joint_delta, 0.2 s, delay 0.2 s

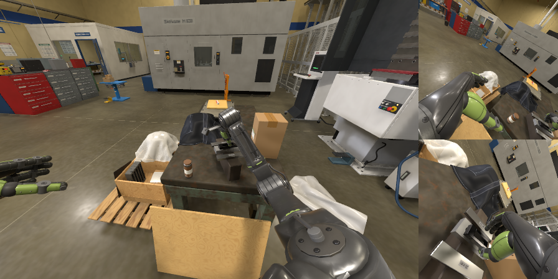R joints 43 41 -3 95 12 -101 6, 527 -506 161, -7 -35 -93, 93 -37 7, 41, tips 15 19 125, 21 74 126, 4 75 126, -13 75 122, -28 77 110. L joints 57 42 -27 134 -128 76 -72, 459 75 334, 27 -88 -40, -96 -29 -2, 96, tips 15 12 123, 21 -106 124, 4 -106 125, -13 -107 122, -28 -104 102. Torso joints 392. Camera 94 -56 540, 68 -52 -51, -61 -79 0

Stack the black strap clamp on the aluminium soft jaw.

R576551525479543452434539t500480500i500520500m500520500r500519500l501516498 L500500500501500500500500
